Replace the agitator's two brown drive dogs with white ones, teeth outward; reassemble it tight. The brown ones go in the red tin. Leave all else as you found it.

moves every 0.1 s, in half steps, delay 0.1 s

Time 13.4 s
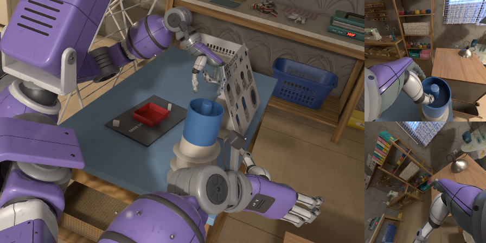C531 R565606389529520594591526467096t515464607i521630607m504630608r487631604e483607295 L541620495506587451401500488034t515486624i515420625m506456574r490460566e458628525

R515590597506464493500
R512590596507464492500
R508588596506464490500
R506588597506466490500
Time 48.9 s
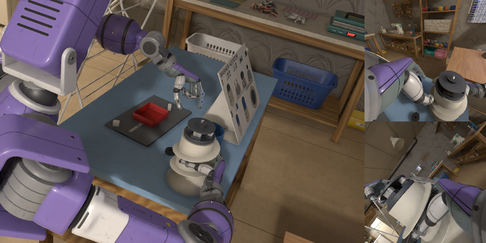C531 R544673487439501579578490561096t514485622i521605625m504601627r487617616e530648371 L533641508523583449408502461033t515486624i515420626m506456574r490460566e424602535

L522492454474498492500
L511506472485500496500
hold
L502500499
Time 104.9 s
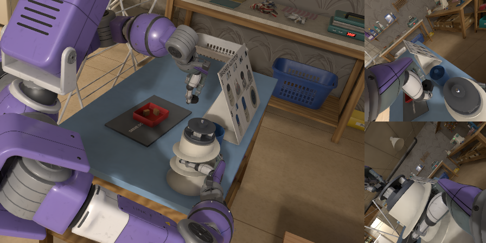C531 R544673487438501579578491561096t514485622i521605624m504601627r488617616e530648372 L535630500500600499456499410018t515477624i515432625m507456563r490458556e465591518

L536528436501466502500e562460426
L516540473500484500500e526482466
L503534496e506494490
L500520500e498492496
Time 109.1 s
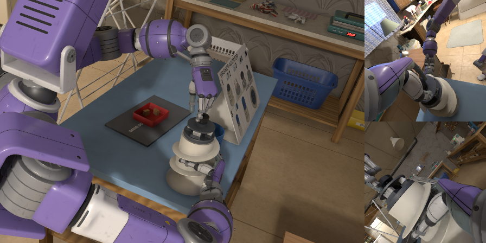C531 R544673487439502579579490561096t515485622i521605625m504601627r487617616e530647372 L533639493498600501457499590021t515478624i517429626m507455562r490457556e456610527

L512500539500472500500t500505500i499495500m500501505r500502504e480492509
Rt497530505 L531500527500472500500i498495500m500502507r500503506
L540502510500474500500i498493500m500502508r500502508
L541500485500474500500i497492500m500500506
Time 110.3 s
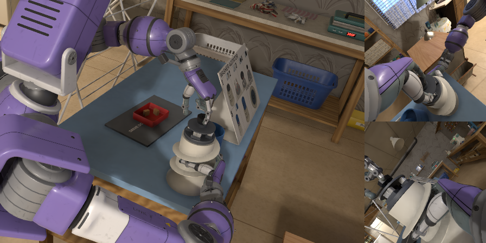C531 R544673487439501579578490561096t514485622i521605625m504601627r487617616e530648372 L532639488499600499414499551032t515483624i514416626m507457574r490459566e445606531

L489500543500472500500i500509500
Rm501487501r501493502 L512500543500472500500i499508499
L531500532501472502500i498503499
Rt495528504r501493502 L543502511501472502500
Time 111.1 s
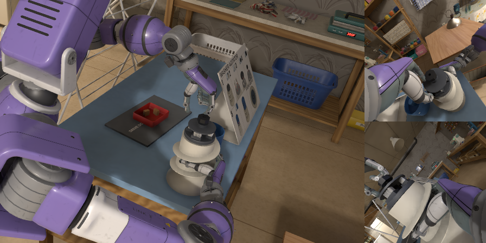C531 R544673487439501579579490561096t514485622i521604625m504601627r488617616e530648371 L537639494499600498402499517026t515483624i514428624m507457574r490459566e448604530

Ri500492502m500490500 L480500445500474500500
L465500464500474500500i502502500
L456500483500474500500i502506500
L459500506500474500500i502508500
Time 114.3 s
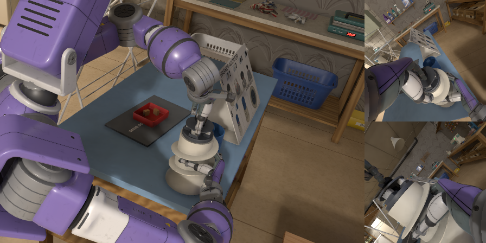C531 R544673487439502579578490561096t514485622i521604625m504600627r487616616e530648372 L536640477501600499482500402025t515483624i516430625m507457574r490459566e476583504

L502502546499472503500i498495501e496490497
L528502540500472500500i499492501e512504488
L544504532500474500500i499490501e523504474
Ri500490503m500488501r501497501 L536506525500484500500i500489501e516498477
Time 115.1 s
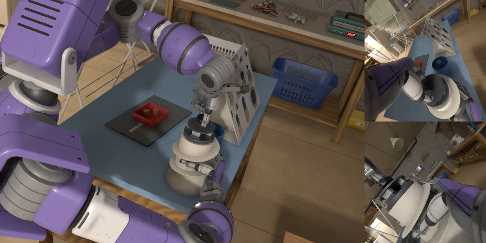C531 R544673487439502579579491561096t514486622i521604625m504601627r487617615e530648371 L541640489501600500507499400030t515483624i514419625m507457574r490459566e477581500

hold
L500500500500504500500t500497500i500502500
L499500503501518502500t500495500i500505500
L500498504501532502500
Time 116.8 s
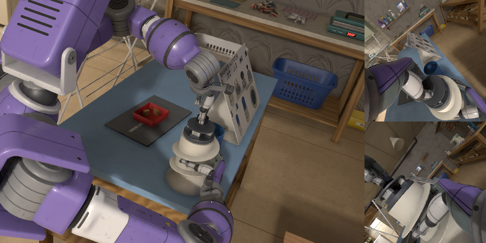C531 R544673487439502579579490561096t514487622i521604625m504602627r488617616e530648371 L541641489500600500463500407016t519475624i514431625m507457568r490459560e470580508

L503500501500536500500t497473491i505528490m500500497r500499497
L503500501500536500500
L502500499500528500500
L500500500500518500500t496473491m500499498r500499498e485498511
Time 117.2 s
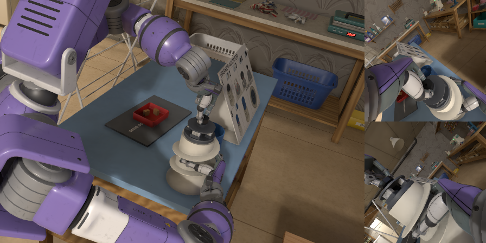C531 R544673487439502579579490561096t514487622i521604625m504601626r487617616e530648371 L541641490500600500443500418016t519475624i514431625m507457565r490458557e465581513

L502500499500514500500
L502500499500514500500
L500500500500514500500t494473491m500499499r500499499
L500500500499512498500
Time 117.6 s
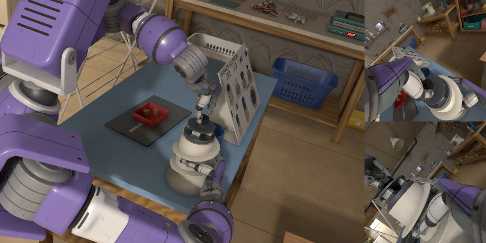C531 R544673487439502579579490561096t514487622i521604625m504602626r487617616e530648371 L541641490499600501436500423016t520475624i514431625m507456563r490457556e464581514

L502500499499512498500
L502500499498514501500
L501500497500514500500t493473490
R500500500500500500500 L500500500500494500500
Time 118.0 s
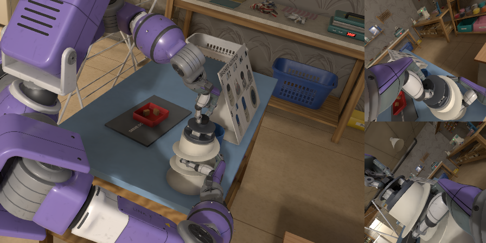C531 R544673487439502579579490561096t514487622i521604625m504602626r487617616e530648371 L541641490500600500430500428017t520475624i514431625m507455563r490457555e462582515

hold
L500500500500496500500t492473490i505529489
hold
hold
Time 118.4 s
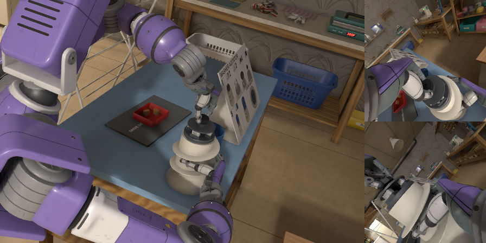C531 R544673487440502580579490560096t514487622i521604625m504601626r487617616e530648371 L541641490500600500433500425017t518475624i514431625m507455563r490457555e463582515

Lt496486496i503515496
Lt501500500i500501500
Lt500501500i500499500
Lt500501500i500498500
Lt499501500i500498500
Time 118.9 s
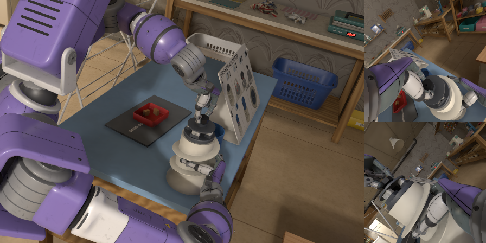C531 R544673487440502580579490560096t514487622i521604625m504601626r487617616e530648371 L541640490500600500433500426021t519477624i514429625m507455563r490457555e463582515

L500496500t499502500i500498500
L500478500t497509500i500492500m500501504r500502504
L500454504499500498500t497510500m500501506r500503506
L504440531494498492500t498507500i501494500r500502508
L510446562487496486500m499500506e454498529
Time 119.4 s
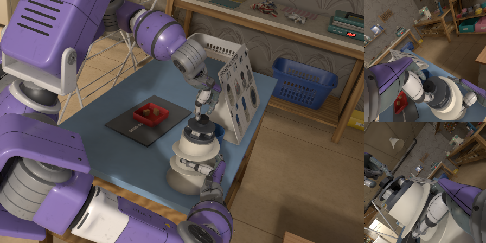C531 R544673487440502580579490560096t514487622i521604625m504601626r487617616e530648371 L541634490501600500433500426032t516486624i514421625m507456567r490459560e460580516

L513478593482494482500t499500500m499500506r500500504e445520544
L519516610483494477500r500500503e447546552
L519552610483494477500e453558549
L518574602484492476500
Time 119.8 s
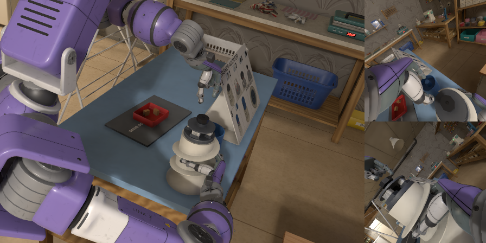C531 R544673487439502580579490560096t514487622i521604625m504601626r487617616e530648371 L545632509515598488436501423034t515487624i515420625m506456573r490460565e449587525

L515586592484490476500
L515594583484490476500
L516600576483492479500
L517598563484494481500e491554513
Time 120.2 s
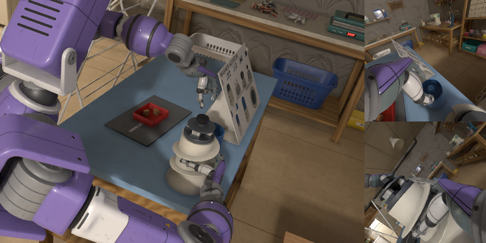C531 R544673487439502580579490560096t514487622i521604625m504601626r487617616e530648371 L548650528531593479441501419034t515487624i515420625m506456574r490459566e444601531

L515580541486494485500
L512558521490496487500
L507532506
hold
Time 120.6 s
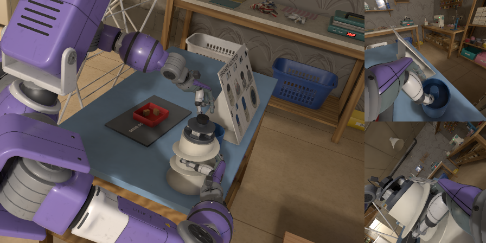C531 R544673487439502580579490560096t514487622i521604625m504601626r487617616e530648371 L551664535541587472443500418034t515487624i515420625m506456574r490459566e444608532

hold
hold
L506512495t500497500i500503500
L514524491500498500500t500495500i500505500
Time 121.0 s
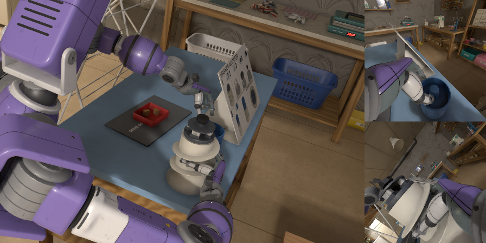C531 R544673487439502580579490560096t514487622i521604625m504601626r487617616e530648371 L552665535541587472444500417033t515487624i515420625m506456574r490459566e444608532

L515530489t500495500i500505500
L513528490t500496500i500505500
L511524490t500496500i500505500
L510522493t500496500i500505500
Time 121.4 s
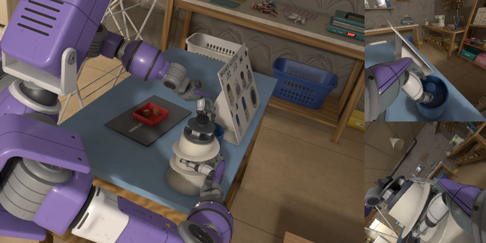C531 R544673487439502580579490560096t514487622i521604625m504601626r487617616e530648371 L554670533541587472444500417026t515482624i515425625m506456574r490459566e447610531

L509518496t500496500i500505500
L508518494t500496500i500505500
Rt500527505i499492502m500488501r500495502 Lt500496500i500505500
Lt500496500i500505500m500500501
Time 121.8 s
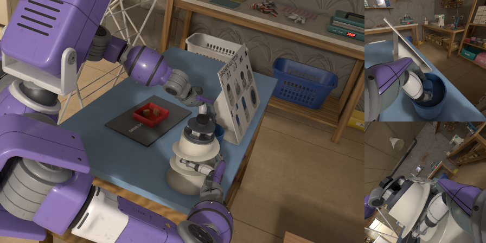C531 R544673487439502580579490560096t514487622i521604625m504601626r487617616e530648371 L556675532541587472444500417018t515477624i516431626m506456574r490459566e450613530

Lt500496500i500506500
Lt500492498i500509498
Lt502474491i504525490m500500497r500500498
Lt504459481i507539479r500500497
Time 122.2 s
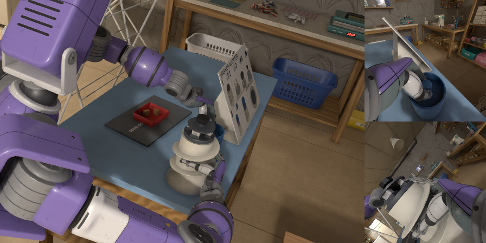C531 R544673487439502580579490560096t514486622i520604625m504601627r487616616e530648371 L556675532541587472444500417014t515474624i516435626m506456574r490459566e450613530

Lt506455477i509542475m500500497
L500500500t506455477i508543474m500500497r500500497
L500496500m500500497r500500497
L500474500m500500497e494482501
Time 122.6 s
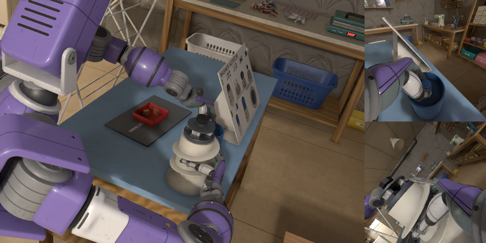C531 R544673487439502580579490560096t514486622i520604625m504601627r487616616e530648371 L556675532541587472444500417011t515471624i515434625m506456570r490459562e450613530

L500442500i510545474m500500497r500500497e492468502
L500406496499508498500e484454503
L500384491500516500500t506458478i510546473m500500497r500499497
L500368487500520500500
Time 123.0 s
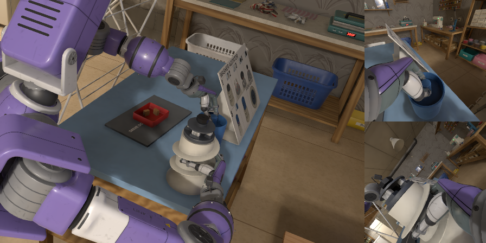C531 R544673487439502580579490560096t514486622i520604625m504601627r487616616e530648371 L556657531540586470440500420011t515470623i515433625m506456566r490459558e447605531

L499372480500520500500m500500497r500499498
L497368475500520500500e490452494
L493374468500522500500e496454491
L489376459500522500500m500499499r500499499e498458490
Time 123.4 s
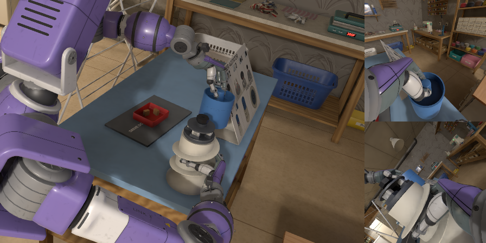C531 R544673487439502579579490561096t514486622i520604625m504601627r487616616e530648371 L556634527536587465431500428011t515470623i515433625m506456564r490458557e446598530

L485384450500524500500e499462489
L477394433500526500500e495462489
L467410416498528501500
L458430403498530501500
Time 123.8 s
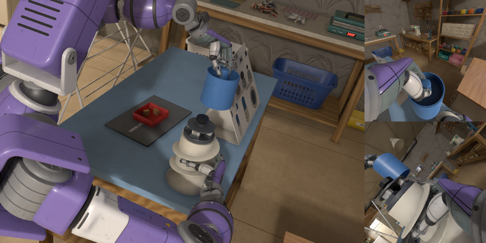C531 R544673487439502579579490561096t515486622i520604625m504601627r487616616e530648371 L551609512529586459417500444011t515470623i515433625m506455563r490457556e444588527

L455452397500532500500
Rt499527504i500492502 L458490407501532502500
L465526421501530502500e490508507
L479550455499520503500e489516510
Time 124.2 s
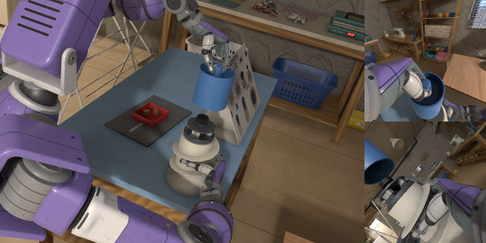C531 R544673487439502579579490560096t514486622i520604625m504600627r487616616e530648371 L542605492518587454407500463011t515470623i515433625m506455563r490457556e442587528

L492558484498508501500e492522511
L499558498e492524511
L500546500
L500528500
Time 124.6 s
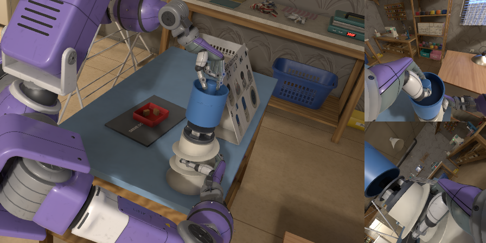C531 R544673487439502580579490560096t514486622i521603625m504600627r487616616e530648371 L541616490516587453406500467011t515470623i515433625m506455563r490457556e440591530

hold
L500502500
hold
L498502501t505459479
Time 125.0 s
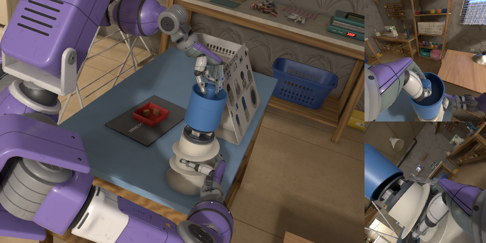C531 R544673487439502580579490560096t514486622i521603625m504600627r487616616e530648371 L541618490516587453406500466011t515470623i515433625m506455563r490457556e440591530

L496512497501500497500
L493524494502500495500
L494534496
L497536499
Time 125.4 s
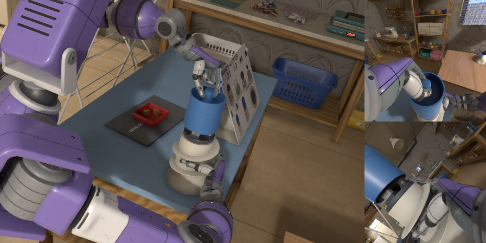C531 R544673487439502580579490560096t514486622i521603625m504600627r487616616e530648371 L540621489518587454406502466011t515471623i515433625m506455563r490457556e439593531

L500530500
L500524500
L500518500
Rt498528505r501496501 L500516500
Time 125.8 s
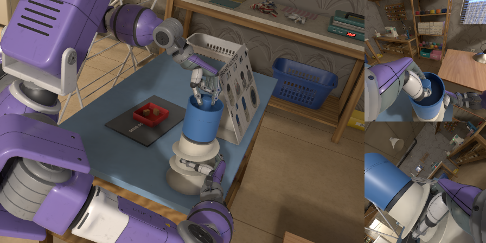C531 R544673487439502580579490560096t514486622i521603625m504600627r487616616e530648371 L540628489519587454406502466011t515471623i515433625m506455563r490457556e438596532

L500516500
L500514500
Rr500497501 L498516501
L498520501500500500500e498502501
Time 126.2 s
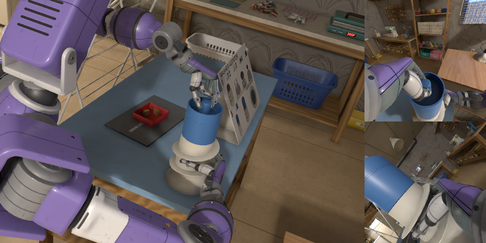C531 R544673487439502579579490561096t514486622i521603625m504600627r487616616e530648371 L540630489519587454406503466011t515470623i515433625m506455563r490457556e438597532

L500526500e498502501
L500530500
L501530502t505458478i509546475
hold
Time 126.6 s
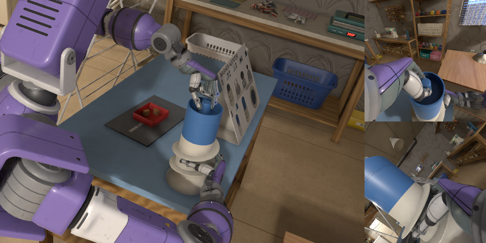C531 R544673487439502579579491561096t514486622i520603625m504600627r487616616e530648371 L540630489520586453406504467011t517470623i515433625m506455563r490457556e437597532

hold
R503502501
hold
hold
hold
R503502501
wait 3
R501502502t499519504i500495501m501492500r500498501 L502512499t502469487i505535485
R500500500t500505501i500499500m500498500r500499500 L502498499t500491498i501511498
Rt500499500i500501500m500501500r500501500 L502496499t500501500i500499500
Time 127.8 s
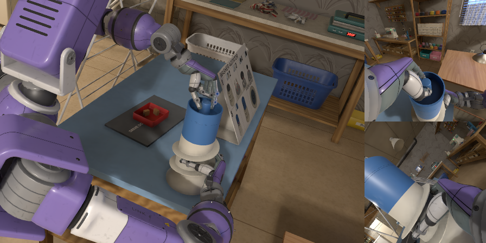C531 R544673487439502579579490561096t514485622i521603625m504600627r487616616e530648371 L540630490519586453406503467011t517470623i516433625m506455563r490457556e438597532

Rt500499499i500502499m500502500r500502499 Lt500501500i499498500
R497500499t500499499i500503499m500503499r500503498 Lt501501499i500498499
Rt500498499i500504499m500503499r500503497 L500496500i500498500
Rt500495496i500511494m500508496r500506495 L499478503t500507500i500494500m500501502r500501502
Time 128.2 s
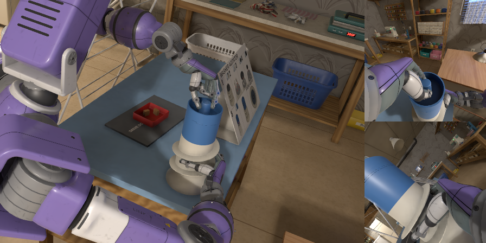C531 R544673487439502579579490561096t515483621i521605624m504603626r487618614e530648371 L540630489519587454406503467015t517473623i516430625m506455563r490457556e438596532

Rt500492495i500516490m500514492r500511491 L497458508t499514501i500488501m500501506r500501505
Rt501487492i500517488m500519488r500510492 L496442511t499515501i500488500r500503506
R503500496t500485488i500516487m500517488 L493436514t499510501i500494500m500500506r500502506
R514500482m500513490 L492426520m500500506r500501505e495474494
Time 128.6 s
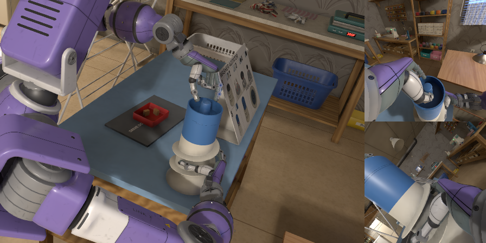C531 R544673487439502579579490561096t515472614i521622614m504620617r487629605e530648371 L540620491519587454406503466034t516486624i516418625m506456568r490460561e437594531

R528500465t500495494m500508493 L490422525e492470493
R537500452 L489418528m500500503r500500502
R542498444 L490418529
R540500445 L491434527r500500501
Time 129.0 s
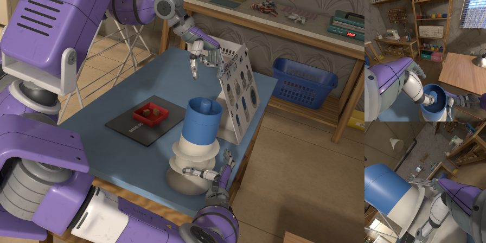C531 R550673479439502579579490561096t515464606i521630607m504630608r487630604e531645366 L537604496519587454406503466037t515489625i516418625m506456574r490460565e436588530

R542498444 L492450521
R541500443 L496472511
R540498445
R537500452e506480488
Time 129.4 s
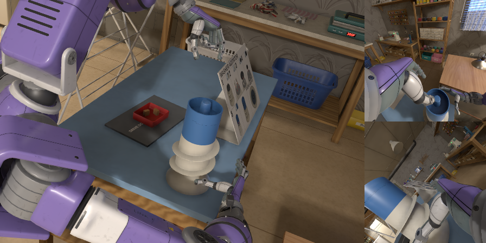C531 R559673468439502580579490560096t515464606i521630607m504630608r487630604e532642361 L536595500519587454406503466037t515489625i516418625m506456574r490460566e437586529

R528498462e506482495
R517500476
hold
hold
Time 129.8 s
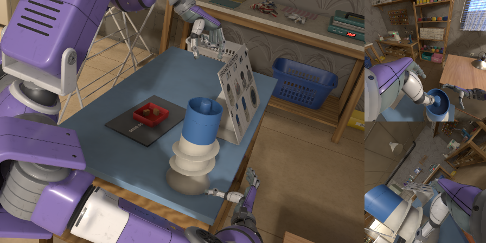C531 R564672461439502579579490561096t515464606i521630607m504630608r487630604e533639360 L536595500519587454406503466037t515489625i516418625m506456574r490460566e437586529

hold
hold
hold
hold
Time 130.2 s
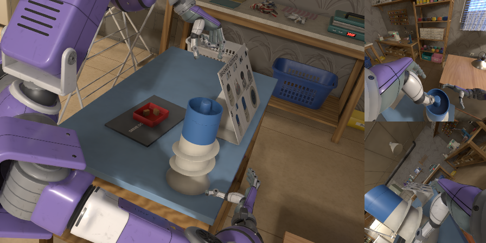C531 R564672461439502579579490561096t515464606i521630607m504630608r487630604e533639360 L536595500519587454406503466037t515489625i516418625m506456574r490460566e437586529

hold
hold
hold
hold
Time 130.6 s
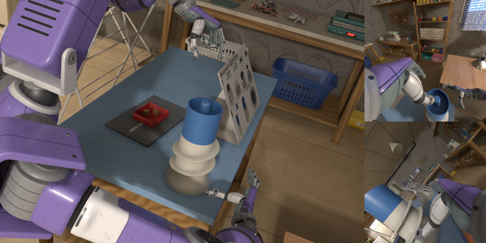C531 R564672461439502579579490561096t515464606i521630607m504630608r487630604e533639360 L536595500519587454406503466037t515489625i516418625m506456574r490460566e437586529

done
